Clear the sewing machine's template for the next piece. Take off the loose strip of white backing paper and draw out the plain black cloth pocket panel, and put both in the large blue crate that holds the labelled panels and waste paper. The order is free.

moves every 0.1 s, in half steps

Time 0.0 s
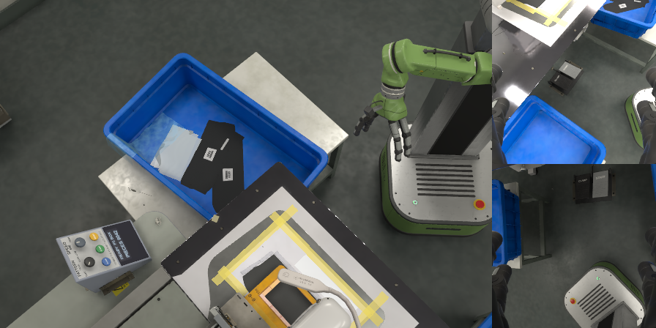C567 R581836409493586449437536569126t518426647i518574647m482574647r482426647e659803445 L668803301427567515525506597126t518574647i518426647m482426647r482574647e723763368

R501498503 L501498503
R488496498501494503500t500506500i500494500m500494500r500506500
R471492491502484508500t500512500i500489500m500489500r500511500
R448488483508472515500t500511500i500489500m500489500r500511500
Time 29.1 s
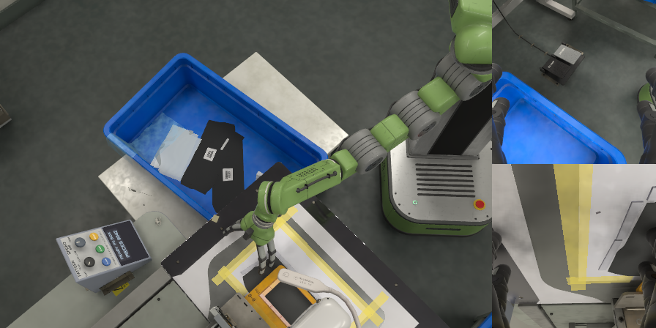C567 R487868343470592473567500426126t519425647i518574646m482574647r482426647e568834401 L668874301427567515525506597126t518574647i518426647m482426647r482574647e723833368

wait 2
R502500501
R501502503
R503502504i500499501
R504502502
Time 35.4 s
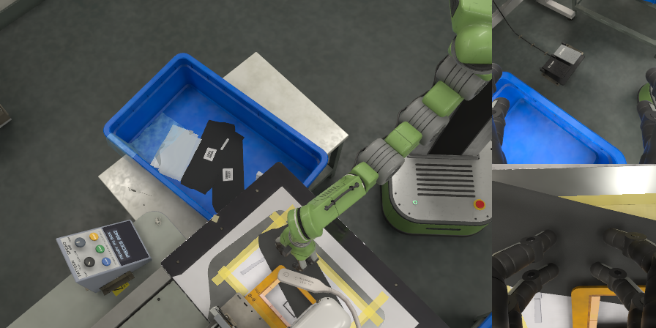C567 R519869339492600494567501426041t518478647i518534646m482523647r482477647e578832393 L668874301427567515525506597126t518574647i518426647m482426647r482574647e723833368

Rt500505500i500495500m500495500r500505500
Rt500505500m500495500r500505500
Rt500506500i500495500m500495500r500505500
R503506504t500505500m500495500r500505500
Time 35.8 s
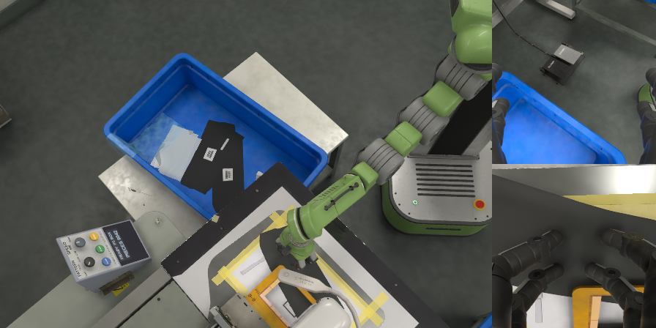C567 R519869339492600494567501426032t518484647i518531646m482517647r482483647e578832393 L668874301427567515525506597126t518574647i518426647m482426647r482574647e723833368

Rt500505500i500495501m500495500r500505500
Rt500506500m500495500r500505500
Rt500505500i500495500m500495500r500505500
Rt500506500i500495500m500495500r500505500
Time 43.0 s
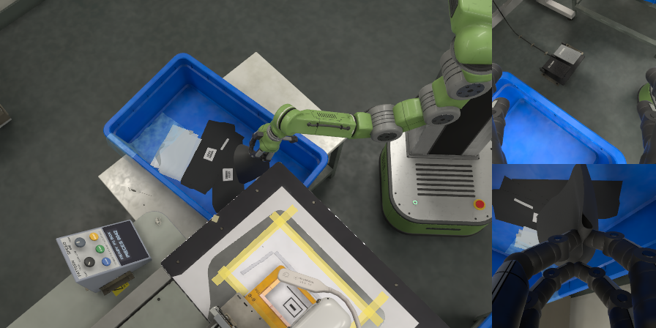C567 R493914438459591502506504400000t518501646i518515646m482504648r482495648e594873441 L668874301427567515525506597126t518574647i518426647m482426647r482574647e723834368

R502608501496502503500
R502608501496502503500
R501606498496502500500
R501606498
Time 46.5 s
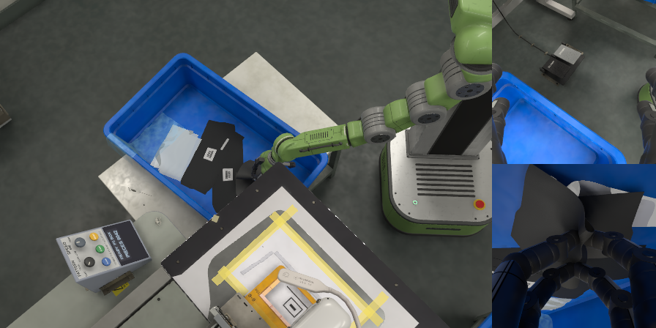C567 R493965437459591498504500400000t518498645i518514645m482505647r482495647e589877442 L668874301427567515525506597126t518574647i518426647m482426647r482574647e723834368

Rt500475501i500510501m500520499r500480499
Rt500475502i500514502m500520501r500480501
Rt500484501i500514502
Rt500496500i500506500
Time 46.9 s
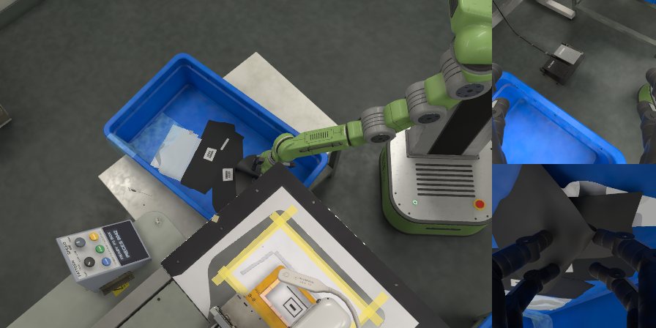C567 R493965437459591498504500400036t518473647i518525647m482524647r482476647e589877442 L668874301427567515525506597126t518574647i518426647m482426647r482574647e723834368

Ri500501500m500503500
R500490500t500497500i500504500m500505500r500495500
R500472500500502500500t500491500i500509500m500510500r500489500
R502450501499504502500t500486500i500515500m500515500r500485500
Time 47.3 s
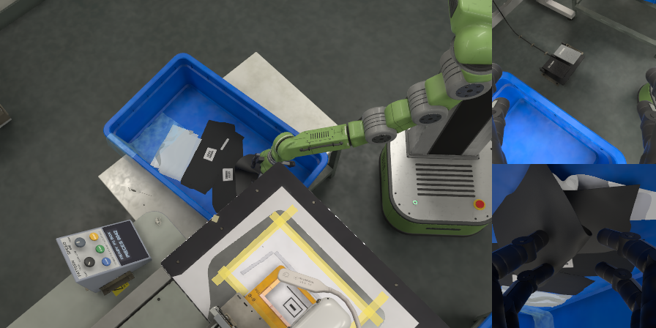C567 R493961437459591499503500400048t518467647i518531646m482531647r482469647e590877442 L668874301427567515525506597126t518574647i518426647m482426647r482574647e723834368

R504428502499506502500t500484500i500517500m500518500r500483500
R502408501499508502500t500483500i500518500m500518500r500482500
R500398500501510503500t500487500i500514500m500514500r500486500
R500396500502512501500t500493500i500508500
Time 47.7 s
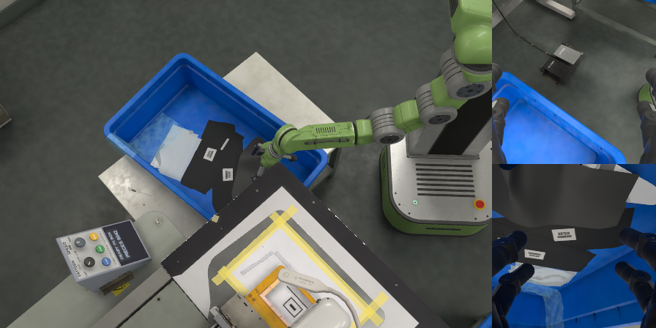C567 R493942437457590502496500400087t518448647i518551647m482551647r482449647e596878442 L668874301427567515525506597126t518574647i518426647m482426647r482574647e723834368

R499394502500510500500m500503499
R499398502499510502500
R502408501500508500500
R502422501500506500500
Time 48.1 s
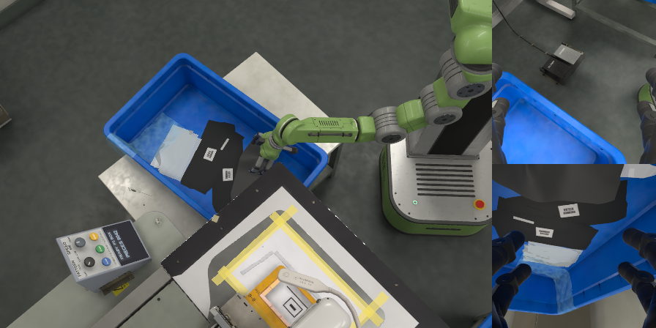C567 R493922437456590504490500401089t518447647i518553647m482553646r482447647e597876441 L668874301427567515525506597126t518574647i518426647m482426647r482574647e723834368

R500440500500506500500
R500460500
R500480500500502500500
R501494503
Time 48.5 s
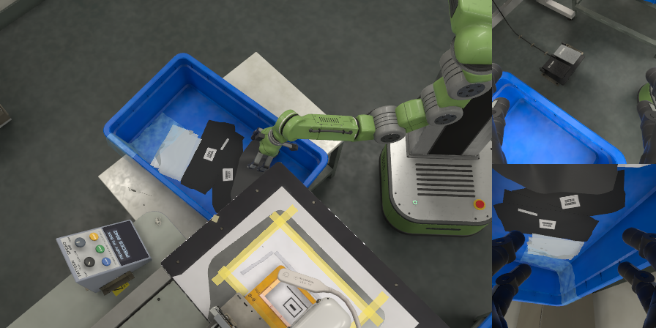C567 R493915437456590506487500401089t518447647i518553647m482553646r482447647e595874441 L668874301427567515525506597126t518574647i518426647m482426647r482574647e723834368

hold
hold
R502498501
hold
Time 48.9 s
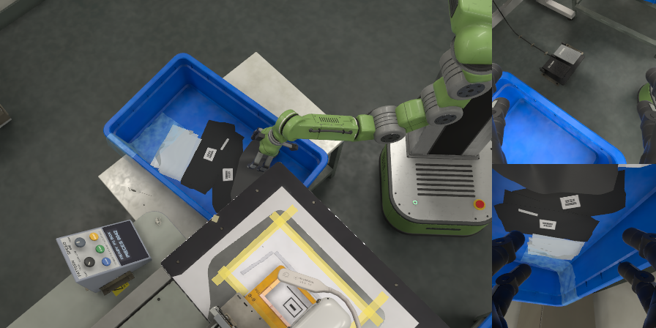C567 R493915437456590505487500401089t518447647i518553647m482553646r482447647e595874441 L668874301427567515525506597126t518574647i518426647m482426647r482574647e723834368

hold
hold
hold
hold
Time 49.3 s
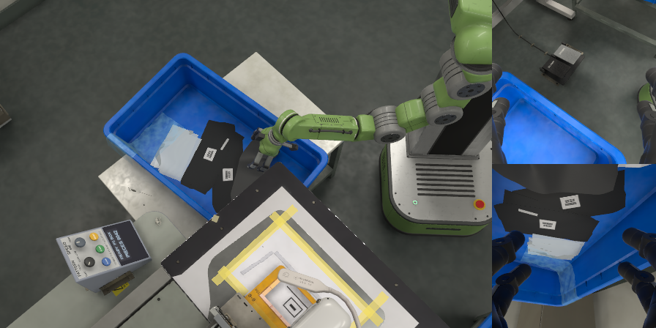C567 R493915437456590505487500401089t518447647i518553647m482553646r482447647e595874441 L668874301427567515525506597126t518574647i518426647m482426647r482574647e723834368

done
